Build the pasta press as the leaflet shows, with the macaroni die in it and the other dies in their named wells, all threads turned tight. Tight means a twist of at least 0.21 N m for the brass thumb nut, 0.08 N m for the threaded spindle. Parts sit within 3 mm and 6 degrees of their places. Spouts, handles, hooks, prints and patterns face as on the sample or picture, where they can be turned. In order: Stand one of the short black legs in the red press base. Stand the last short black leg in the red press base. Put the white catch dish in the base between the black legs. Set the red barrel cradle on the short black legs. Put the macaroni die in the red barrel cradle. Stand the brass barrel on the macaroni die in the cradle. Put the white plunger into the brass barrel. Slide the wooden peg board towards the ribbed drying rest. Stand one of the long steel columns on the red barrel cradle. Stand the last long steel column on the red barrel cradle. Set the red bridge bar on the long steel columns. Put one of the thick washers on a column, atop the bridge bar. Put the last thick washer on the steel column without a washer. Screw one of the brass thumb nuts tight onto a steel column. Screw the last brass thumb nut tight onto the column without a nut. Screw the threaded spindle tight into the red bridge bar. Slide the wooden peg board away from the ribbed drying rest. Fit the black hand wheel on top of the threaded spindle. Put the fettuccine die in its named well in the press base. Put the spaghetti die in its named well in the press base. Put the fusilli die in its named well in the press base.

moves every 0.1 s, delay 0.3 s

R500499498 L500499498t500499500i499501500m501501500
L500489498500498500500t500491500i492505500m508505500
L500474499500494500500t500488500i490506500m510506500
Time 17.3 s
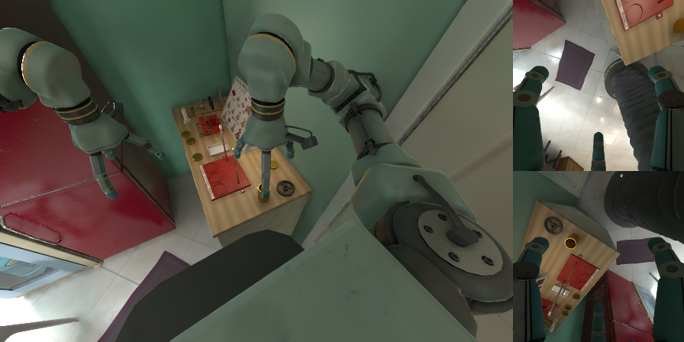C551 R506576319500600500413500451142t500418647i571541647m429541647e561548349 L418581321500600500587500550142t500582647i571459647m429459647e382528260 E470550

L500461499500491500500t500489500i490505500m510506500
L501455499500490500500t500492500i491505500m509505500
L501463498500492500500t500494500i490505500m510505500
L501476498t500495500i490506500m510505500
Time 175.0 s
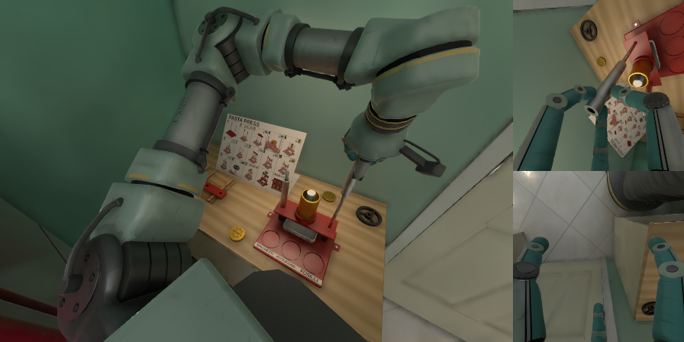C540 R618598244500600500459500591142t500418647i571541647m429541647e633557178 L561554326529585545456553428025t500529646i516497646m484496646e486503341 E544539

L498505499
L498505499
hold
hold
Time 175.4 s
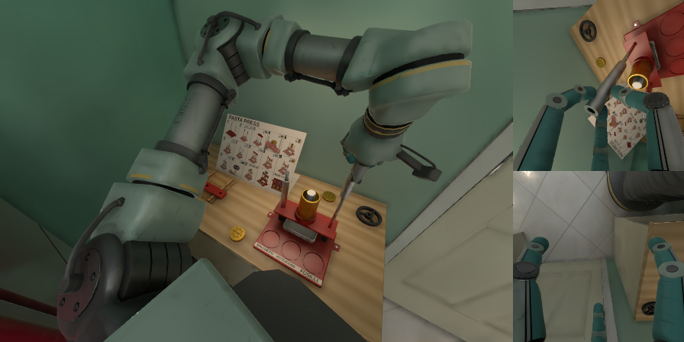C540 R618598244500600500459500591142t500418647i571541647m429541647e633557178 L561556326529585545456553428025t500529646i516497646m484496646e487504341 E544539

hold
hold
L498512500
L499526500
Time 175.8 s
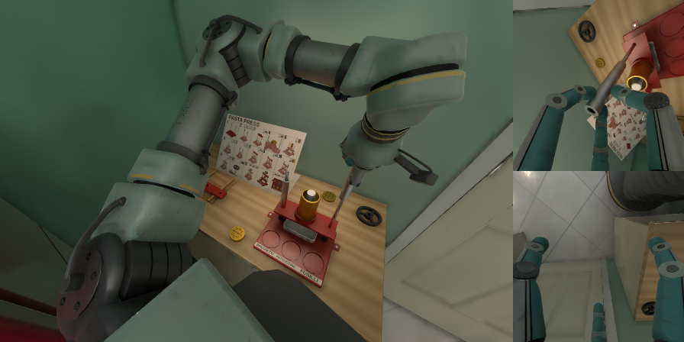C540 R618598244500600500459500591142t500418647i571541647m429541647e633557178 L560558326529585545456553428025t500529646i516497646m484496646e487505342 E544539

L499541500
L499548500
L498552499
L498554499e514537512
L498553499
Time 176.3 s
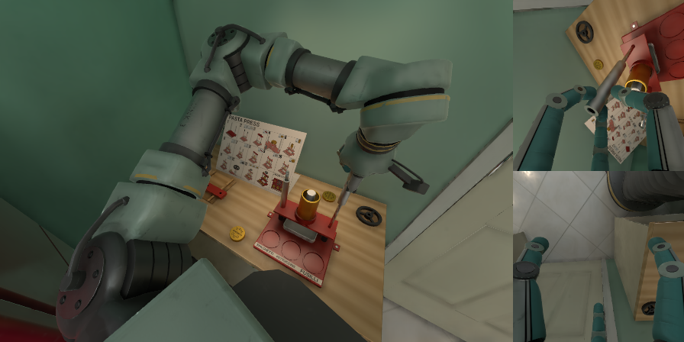C540 R618598244500600500459500591142t500418647i571541647m429541647e633557178 L561564327529585545456553428025t500529646i516497646m484496646e489509343 E544539

L498550500501500499500
L498539500
L498528500
L498516499
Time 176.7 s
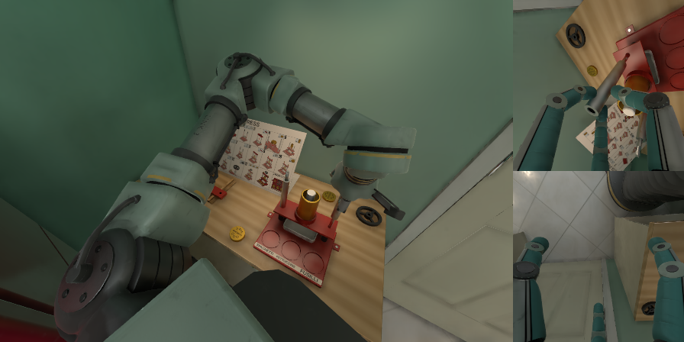C540 R618598244500600500459500591142t500418647i571541647m429541647e633557178 L561582327528585545456553428025t500529646i516498646m484496646e493519347 E544539

hold
hold
hold
hold
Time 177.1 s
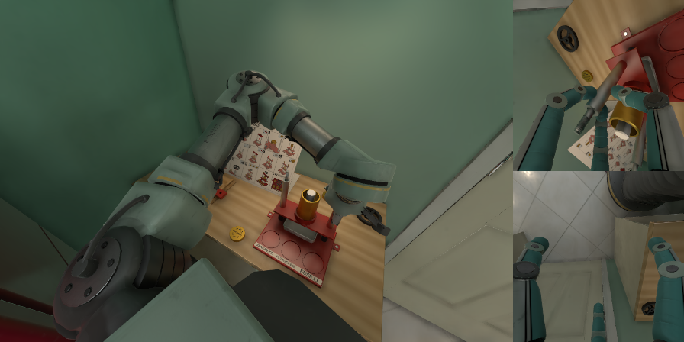C540 R618598244500600500459500591142t500418647i571541647m429541647e633557178 L561593327529584546457554428025t500529646i516498646m484497646e496526348 E544539

L499499500
Li488503495m512503495
Li495500498m505501498
Lt500501500i501499500m499500500
Lt500503500i502498500m498498500
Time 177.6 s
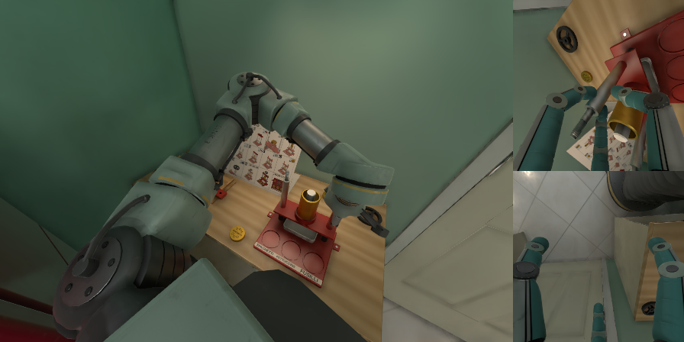C540 R618598244500600500459500591142t500418647i571541647m429541647e633557178 L561593326529584546457554428025t500529646i516498646m484496646e496526348 E544539

Lt500504500i503498500m498498500
Lt500505500i503497500m497497500
Lt500511500i514488501m486488500
Lt500518500i520483501m480484500
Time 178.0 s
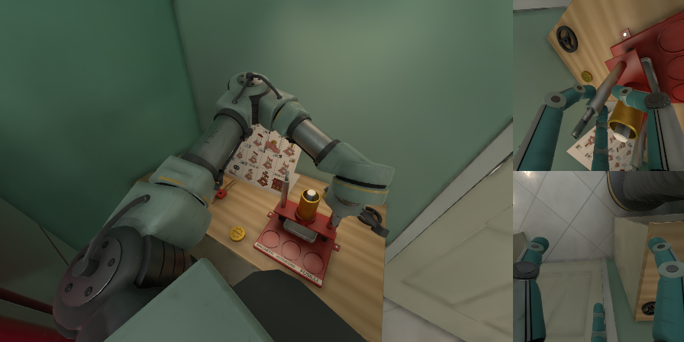C540 R618598244500600500459500591142t500418647i571541647m429541647e633557178 L561593326529584546457554428029t500530646i518497646m482496646e496526348 E544539

Lt500518500i520483500m480484500
Lt500510500i513489500
Lt500501500i507494500
Lt500497500
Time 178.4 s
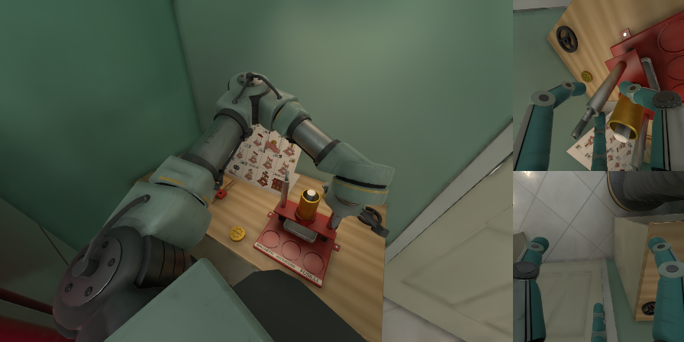C540 R618598244500600500459500591142t500418647i571541647m429541647e633557178 L561593327529584546457554428061t500545647i532485647m468484646e496526348 E544539

L498497499m499499500
L494486493
L489471486
L480453479
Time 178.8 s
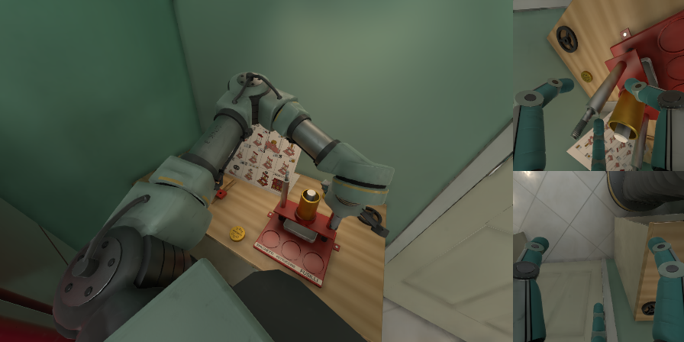C540 R618598244500600500459500591142t500418647i571541647m429541647e633557178 L561593326529584546457554428080t500549647i541477647m459477646e496526348 E544539

L471443477498497499500
L462449490490482493500
L455462508482464487500e450499514
L448473525476449482500e436518522
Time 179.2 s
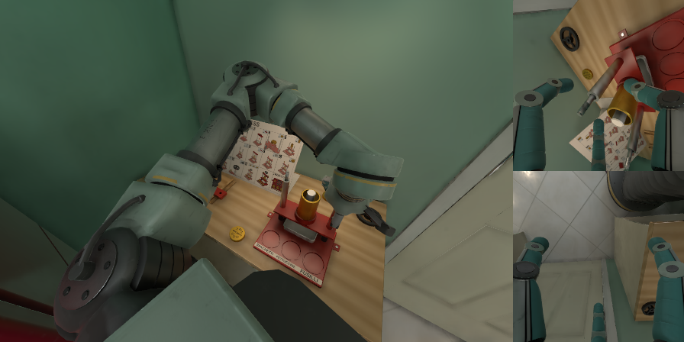C540 R618598244500600500459500591142t500418647i571541647m429541647e633557178 L557584322529584546457554428079t500548647i542477647m459477646e495521347 E544539

L443479536474442481500
L438481541474439482500
L434482542475437483500
L434484541476436485500
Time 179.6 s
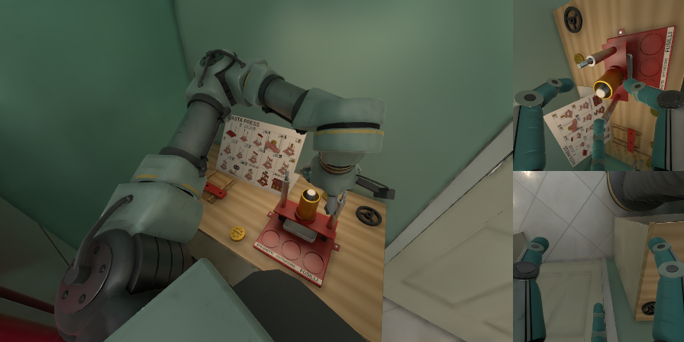C540 R618597244500600500459500591142t500418647i571541647m429541647e633557179 L543572325525588540495542410079t500548647i542477647m459477646e481517349 E544539

L435487540477435487500
L439491539478435489500
L443494538480434491500
L443496537481433493500
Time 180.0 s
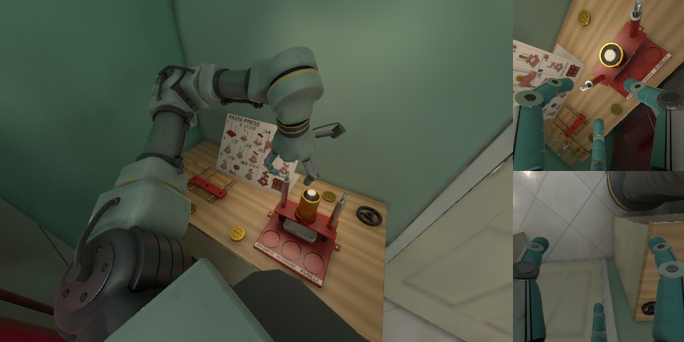C540 R618597244500600500459500591142t500418647i571541647m429541647e633557178 L523567337518594529561512422079t500548647i542477647m459477646e455525353 E544539

L442498538482433495500
L439499539484432497500
L438501540485432500500
L438507539486432502500
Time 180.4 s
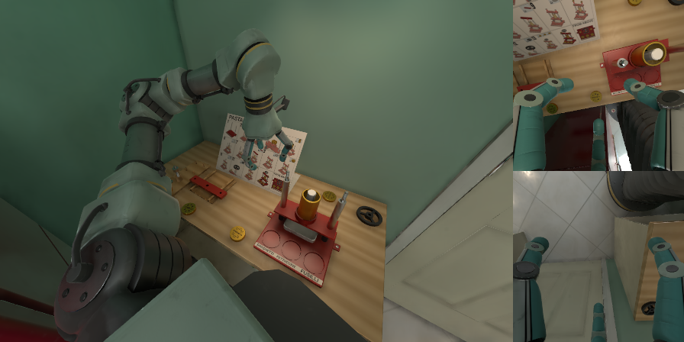C540 R618597244500600500459500591142t500418647i571541647m429541647e633557178 L505565349511598517598492483079t500548647i542477647m459477646e435532351 E544539

L439515539488435503500
L441529538492450503500
L443542536495467503500
L447554532
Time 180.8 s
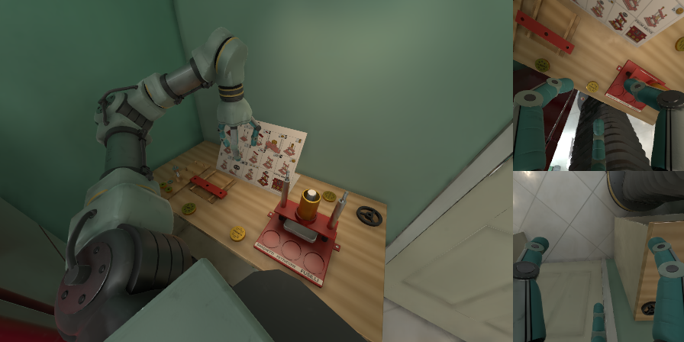C540 R618597244500600500459500591142t500418647i571541647m429541647e634557178 L485566362504600505583494556079t500548647i542477647m459477646e422537346 E544539

L451562529
L454567527
L456570526
L456570526
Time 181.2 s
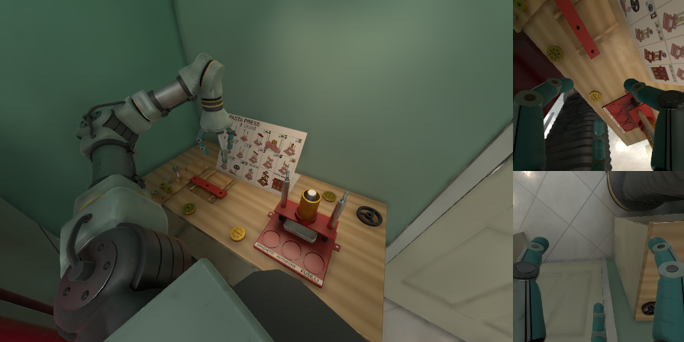C540 R618597244500600500459500591142t500418647i571541647m429541647e634557178 L468580374500600499557501582079t500548647i542477647m459477646e412544340 E544539

L457570526
L459569524
L463567522
L473559515
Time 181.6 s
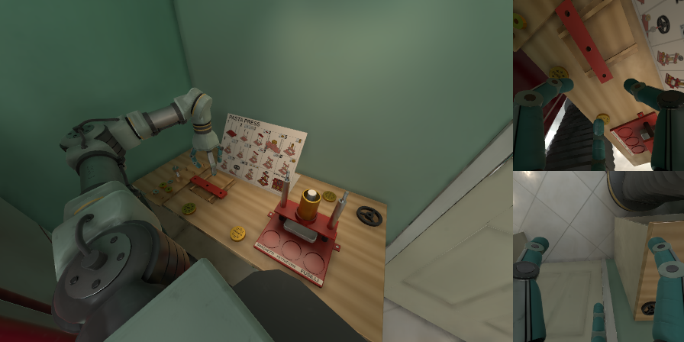C540 R618597244500600500459500591142t500418647i571541647m429541647e634557178 L454603383500600499557501582079t500548647i542477647m459477646e404550335 E544539

L483548509
L493531503
L498515500501499500500
hold
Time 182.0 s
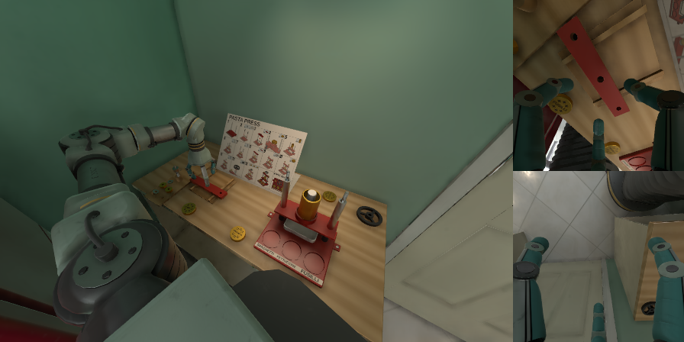C540 R618597244500600500459500591142t500418647i571541647m429541647e634557178 L443624389500600499557501582079t500548647i542477647m459477646e403552333 E544539

hold
hold
hold
hold
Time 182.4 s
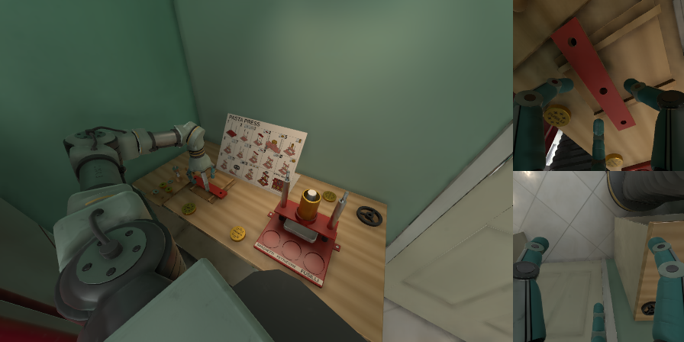C540 R618597244500600500459500591142t500418647i571541647m429541647e634557178 L442630390500600499556501583079t500548647i542477647m459477646e403553334 E544539

hold
L501498498
L502497497
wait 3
L499507499t500498500i498500500m502501500
L499516498t500497500i496502500m504502500
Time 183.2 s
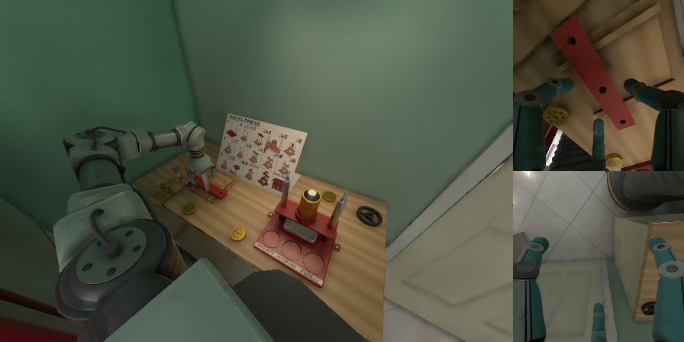C540 R618597244500600500459500591142t500418647i571541647m429541647e634557178 L442630390500600499556501583079t500548647i542477647m459477646e403553334 E544539

L499522498t500488498i485508497m515508497
L500521498t500496500i495503500m505503500
L500514499501500500500t500501500i501499500m498499501
Lt500504501
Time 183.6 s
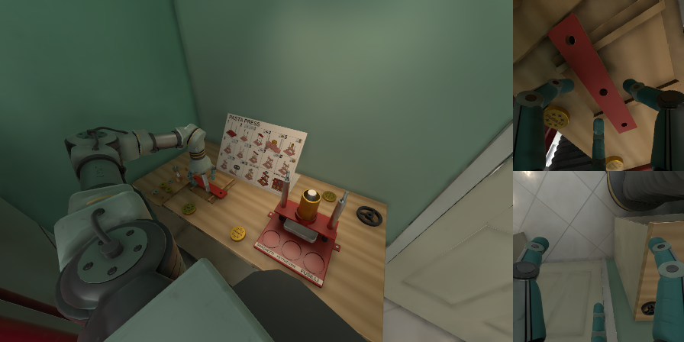C540 R618597244500600500459500591142t500418647i571541647m429541647e634557178 L442633390500600499556501583075t500546647i539477647m461478646e403553334 E544539

hold
Lt500501500i502499500
hold
hold
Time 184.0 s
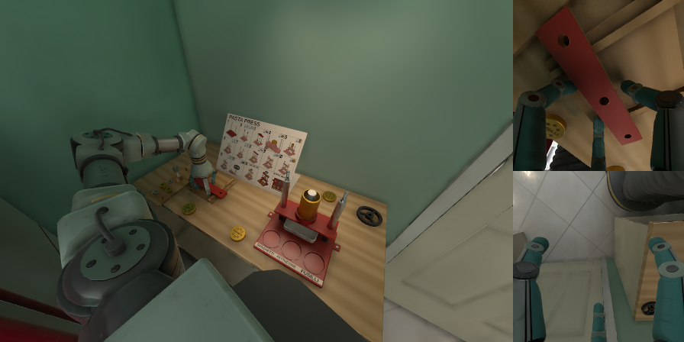C540 R618597244500600500459500591142t500418647i571541647m429541647e634557178 L442638390500600500556500583070t500544646i537479646m463479647e404554335 E544539

Lt500485501i495503500m506503500
Lt500490503
Lt500484500m505503500
Lt500482497
Lt500480496i498501500
Lt500481496i497504500m502503499
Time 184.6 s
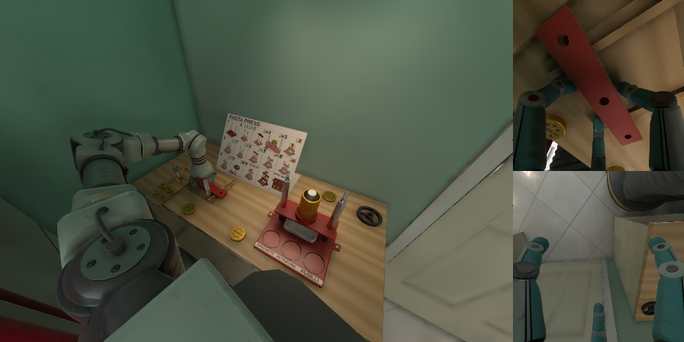C540 R618597244500600500459500591142t500418647i571541647m429541647e634557178 L442638390500600500556500583062t500536648i535480646m465480647e404554335 E544539

Lt500481496i496508500m503507499
Lt500480494i495513499m503512497
Li494518498m504517497
Li492519496m506518496
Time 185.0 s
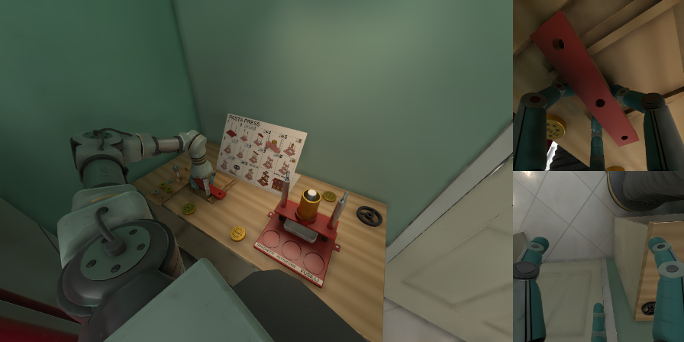C540 R618597244500600500459500591142t500418647i571541647m429541647e634557178 L442638390500600500556500583057t500527649i534476647m467476647e404554335 E544539

hold
hold
hold
L500485499
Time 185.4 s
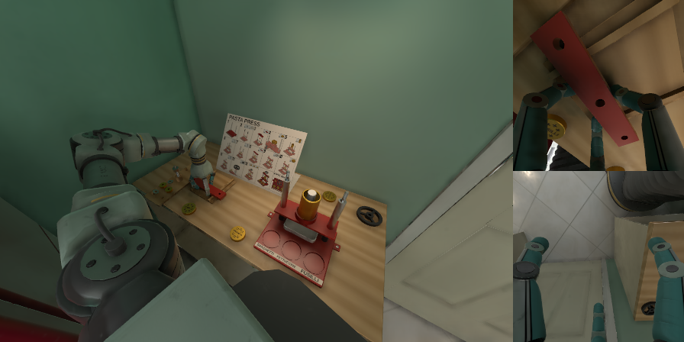C540 R618597244500600500459500591142t500418647i571541647m429541647e634557178 L442638390500600500556500583056t500528650i533478647m467478647e404554335 E544539

L502468498
L510448494
L520435488
L531427482
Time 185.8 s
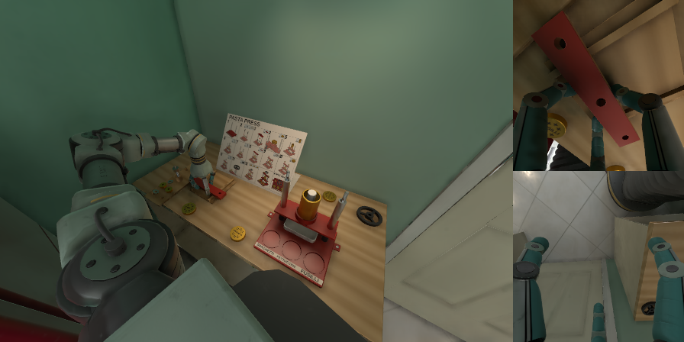C540 R618597244500600500459500591142t500418647i571541647m429541647e634557178 L442636389500600500556500583056t500529650i533478647m467479646e404554334 E544539

L538426478
L543427476500499500500
L544429475
L544430475
